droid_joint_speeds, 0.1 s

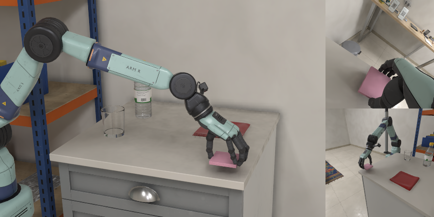R joints 85 39 13 71 -23 34 28, 184 -694 940, 7 -1 -100, 1 -100 1, 71, tips 15 5 124, 21 90 125, 4 91 125, -13 91 122, -27 84 111. Camera -1036 -1004 1489, 88 36 -31, 37 -93 -2

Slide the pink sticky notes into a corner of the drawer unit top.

[0.04, 0.18, 0.00, -0.07, -0.03, -0.11, -0.03, 0.42, 0.000, 0.000, 0.000, 0.000, 0.000, 0.000, 0.000, 0.000, 0.000, 0.000, 0.000, 0.000, 0.000, 0.000, 0.000]
